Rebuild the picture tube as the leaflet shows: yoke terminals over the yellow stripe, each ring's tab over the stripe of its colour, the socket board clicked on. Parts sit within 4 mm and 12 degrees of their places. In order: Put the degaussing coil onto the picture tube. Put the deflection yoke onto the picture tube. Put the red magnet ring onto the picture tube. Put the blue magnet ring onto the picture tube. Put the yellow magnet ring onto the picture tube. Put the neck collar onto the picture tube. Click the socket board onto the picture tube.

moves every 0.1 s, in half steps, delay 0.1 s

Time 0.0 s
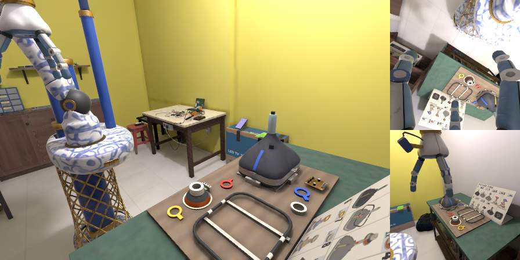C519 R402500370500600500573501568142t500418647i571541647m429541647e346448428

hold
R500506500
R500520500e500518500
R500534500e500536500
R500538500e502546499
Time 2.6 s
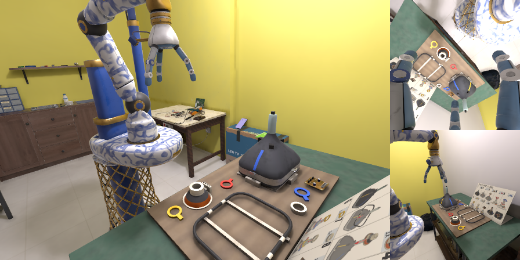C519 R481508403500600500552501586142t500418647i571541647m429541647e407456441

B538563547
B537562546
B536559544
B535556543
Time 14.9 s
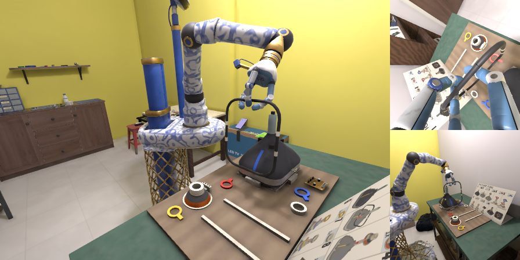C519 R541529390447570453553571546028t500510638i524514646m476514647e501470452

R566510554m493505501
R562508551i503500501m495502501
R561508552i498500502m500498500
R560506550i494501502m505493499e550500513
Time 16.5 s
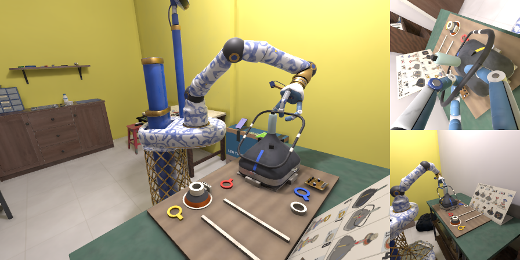C519 R581551424440560447545580539029t500510638i524516647m476515646e540486453

R518566514488498513500i500499501m499499501e553550510
R516564513490498512500i501496500m499498501e549548511
R513560512489500511500i501496499m500497501
R511554511491500510500i500497498m500496500
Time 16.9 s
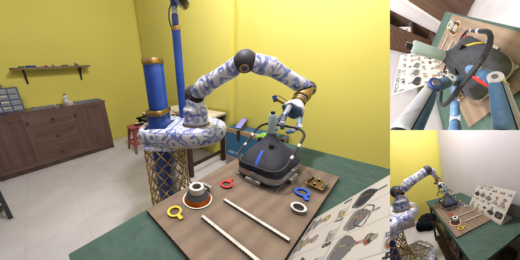C519 R584565427434549443537587532030t500510638i525516648m475515647e552497454

R509548507493500509500i500497498m501497499
R507538506494498507500i501496498m502498499
R504530505495498504500m502499498
Ri501498500m502501499
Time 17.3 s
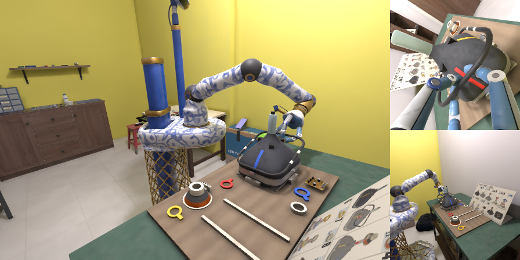C519 R586574429432541440531591527027t500509638i524513646m476512647e559507456

R502504499
R500500500500500500500
hold
hold
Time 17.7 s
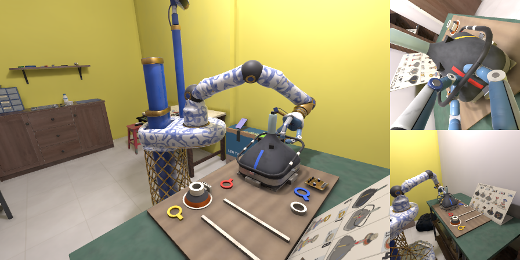C519 R586576429431541440531591526026t500510638i525512646m477513646e560508457

Rt500490507i499503501m498501501
Rt500483511i499504502
Rt500484510i498505502
Rt500493502i499501501m499500500
Rt500493501i500498499m498500500
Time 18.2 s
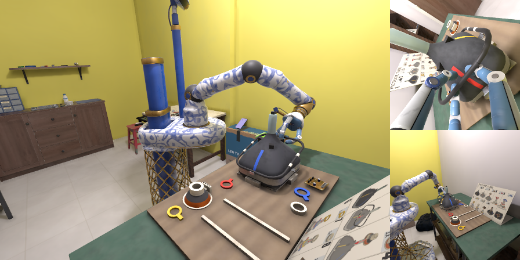C519 R586576429432541440531591527027t500494649i524517648m476514647e560508457

Rt500493501
Rt500493501m499499500
Rt500493501
Rt500491501m501498500
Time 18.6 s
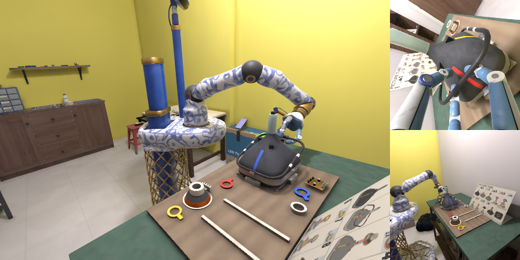C519 R586576429431541440531591527031t500487649i524515647m474515647e560508457

Rt500490502m502498500
Rt500489501m503498500
Rt500489501m503499500
R500500500t500500496i495496500m505498500
